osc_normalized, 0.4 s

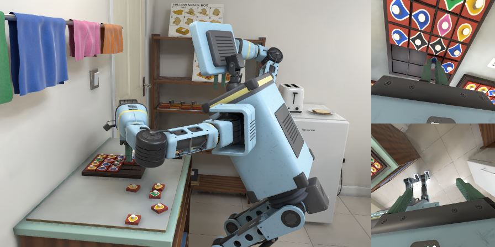R 311 -300 1133, 0 0 -100, 0 -100 0, 110. L 451 353 905, 0 1 -100, 40 -92 -1, 11. Base. Camera -266 1342 1392, 41 -87 -27, -90 -43 3

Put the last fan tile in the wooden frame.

[0.000, 0.000, 0.000, 0.000, 0.000, 0.000, -1.00, 0.000, 0.000, -0.019, 0.000, 0.000, 0.000, 1.00, 0.000, 0.000, 0.000]
